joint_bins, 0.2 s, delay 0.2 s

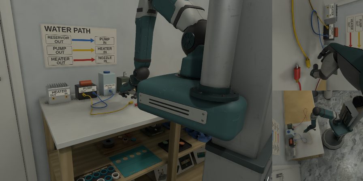R joints 16 47 128 -45 -52, 541 -153 34, 24 -56 -79, 92 40 0, 13, tips 18 27 106, 17 67 108, 7 43 74. Torso joints 670. Base. Camera -191 512 338, 69 -68 -25, -70 -72 2

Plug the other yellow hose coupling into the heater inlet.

128 134 126 124 128 35 128 128 128 128 128 128 128 128 128 128 128 128 128
